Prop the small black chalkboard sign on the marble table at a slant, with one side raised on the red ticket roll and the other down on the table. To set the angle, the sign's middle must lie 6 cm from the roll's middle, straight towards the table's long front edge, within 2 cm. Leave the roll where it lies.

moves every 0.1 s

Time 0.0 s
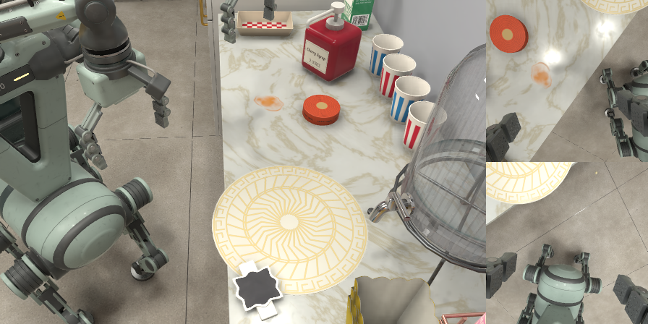C547 R453622370500600500435500424116e373574345 L502616453500600500435500424116e449578516

hold
R497500498 L499502500497500498500
R491500495 L499504500493501494500
R482500491 L498506501488501489500
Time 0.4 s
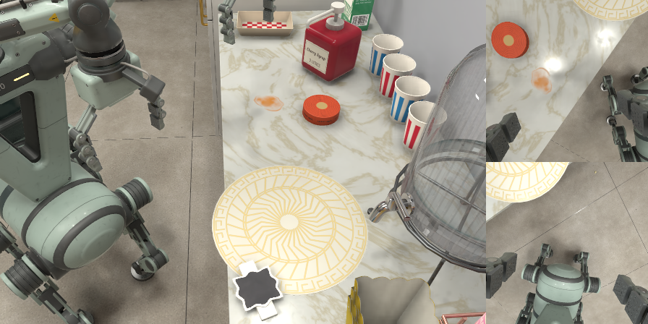C547 R451622368500600500435500424116e371574344 L501618453507599493435499424116e448581520

R473500486 L497509500482501486500
R471499485e472497483 L497510497480502484500
R476499487e476497488 L498510495481502484500
R482500489 L498508495483502486500
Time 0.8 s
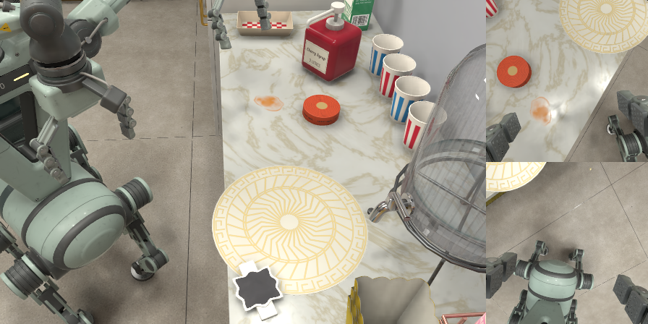C547 R439622362501600500435500424116e360573336 L500622452530589465432494427116e448606538

R489500493 L498507493487502489500
R494500497 L499505492490502491500e534579479
R496500498 L500505493491501491500e531574469
R496500498 L500507494491501492500e518562473
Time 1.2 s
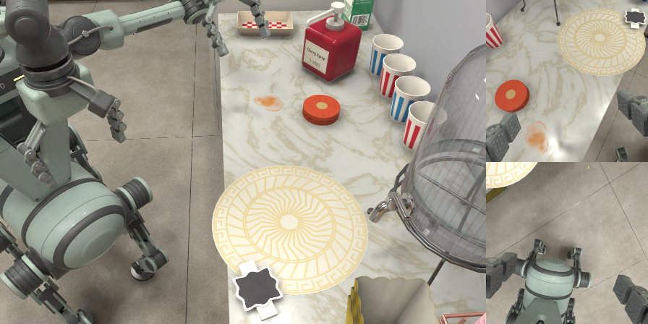C547 R436622360500600500435500424116e356573334 L500624448542575449429493430116e461642532

R497500498 L500511485488502489500e506558476
L501515473486503485500e498562476
L503517463491503488500e498536483
L503516455498503494500e505503491
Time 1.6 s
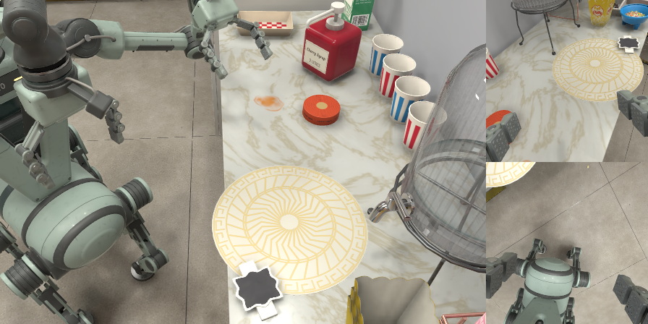C547 R436622360500600500435500424116e356573334 L500629438551559437425495434116e462664522

L503513452503504499500e513480494
L504511453505504501500e519473487
L505509457505503503500e521478479
L505509459505503504500
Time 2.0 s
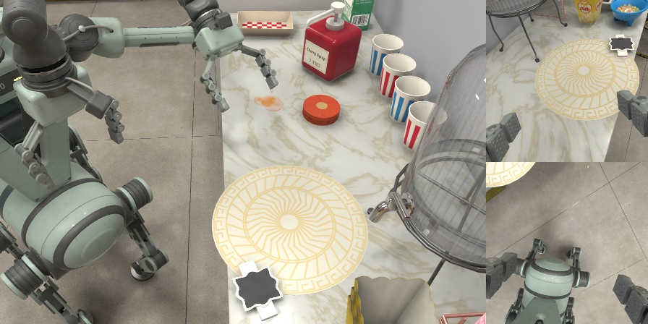C547 R436622360500600500435500424116e356573334 L502634417548563439422499437116e470655516

L505509459506504504500
L505510455507504505500
L505510451509504506500
L504511450511504507500
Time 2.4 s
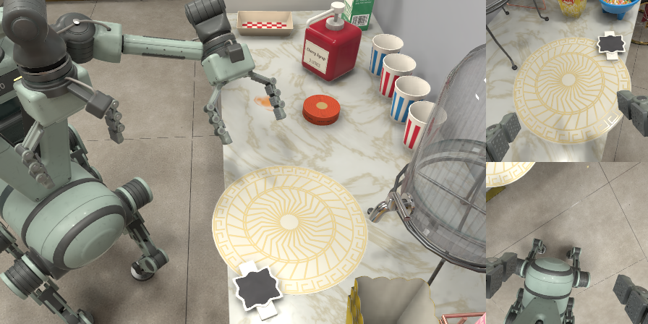C547 R436622360500600500435500424116e356573334 L505639394538575445418500443116e480654491

L503512450512503508500
L503513450512503508500e506479446
L503513451513504507500e502475448
L503514453513504507500e497477444
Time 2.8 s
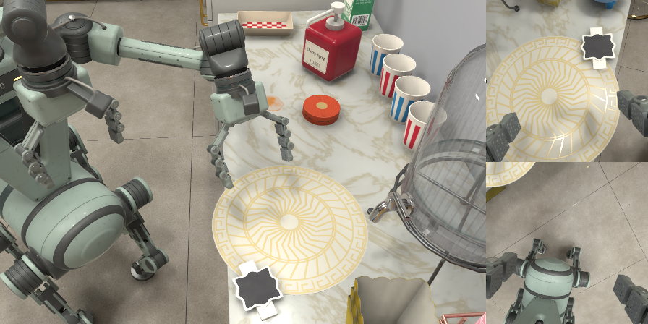C547 R436622360500600500435500424116e356573334 L506644371525588459414500448116e483646465

L502516453514504508500e491479443
L501518453514504507500e486477441
L500520453513504506500e481476443
L499524455511504505500e476480444
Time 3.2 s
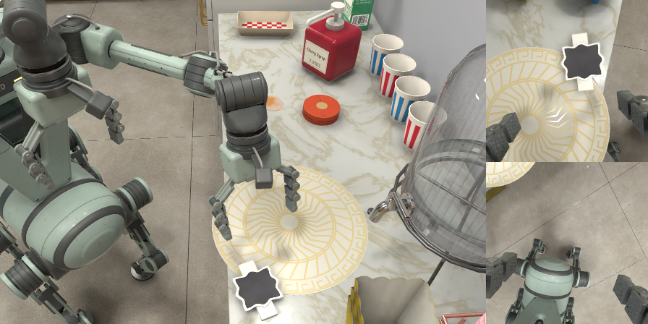C547 R436622360500600500435500424116e356574334 L506653350512597477411501454116e477636438

L498526459509505504500
L497528467506505502500
L498527475503504500500
L499521484500502499500
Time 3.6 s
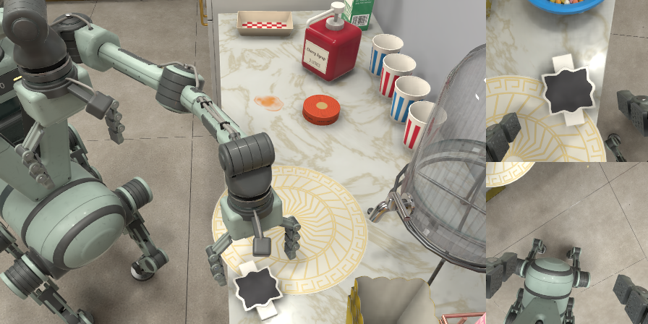C547 R436622360500600500435500424116e356573334 L505664336508599485408502461116e466631419

L500513491499501499500
L502507498
L501502500499500500500
hold
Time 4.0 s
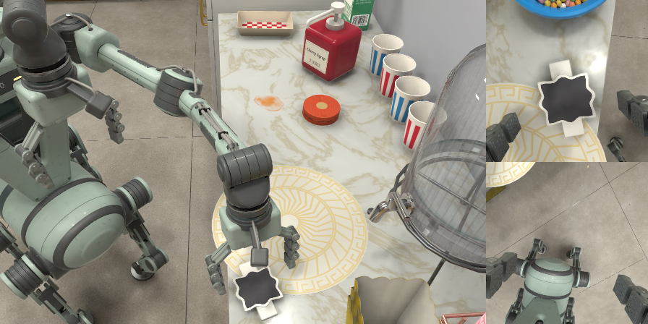C547 R436622360500600500435500424116e356573334 L505666334509598484408502462116e465632418

hold
hold
L501505500
L501510500
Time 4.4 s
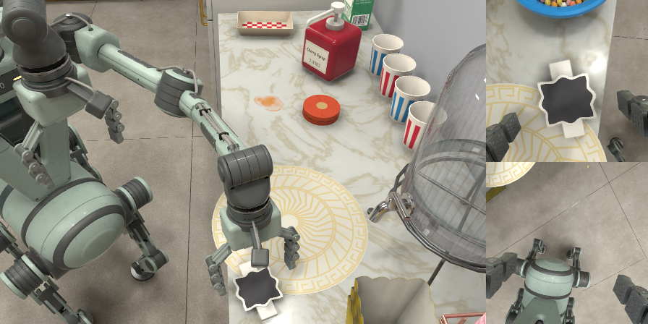C547 R436622360500600500435500424116e356573334 L505668334509598484408502462116e465633418

L501513499
L501512499500500500460
L500509499500501500460
L501506499500500500460
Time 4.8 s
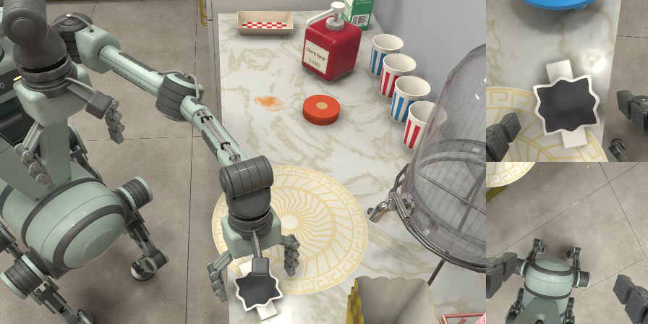C547 R436622360500600500435500424116e356573334 L505672334508598484407502462116e466635418

hold
hold
hold
L500500500500500500460
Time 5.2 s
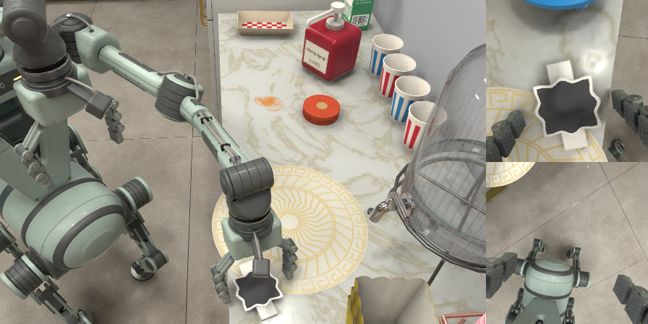C547 R436622360500600500435500424116e356573334 L505673334508598484408502462107e465636418

L500500500500500500460
L500500500500500500460
L500500500500500500460
L500500500500500500490
